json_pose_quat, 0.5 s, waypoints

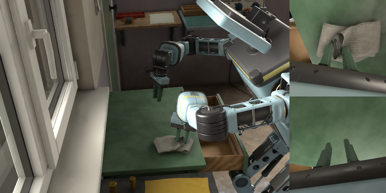R 498 -263 213, 16 6 -98, 33 -94 0, 31. L 432 10 142, 12 -6 -99, 92 -38 14, 24. Base. Camera 683 1229 1058, -7 -87 -49, -99 11 -6
{"right": {"position": [0.498, -0.263, 0.213], "rotation": [0.015, -0.982, -0.168, -0.086], "gripper": 0.031}, "left": {"position": [0.432, 0.010, 0.142], "rotation": [0.058, 0.829, 0.556, 0.036], "gripper": 0.024}, "base": [0.000, 0.000, 0.000]}

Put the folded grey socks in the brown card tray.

{"left": {"position": [0.391, 0.019, 0.154], "rotation": [0.039, 0.848, 0.528, 0.032], "gripper": 0.060}}
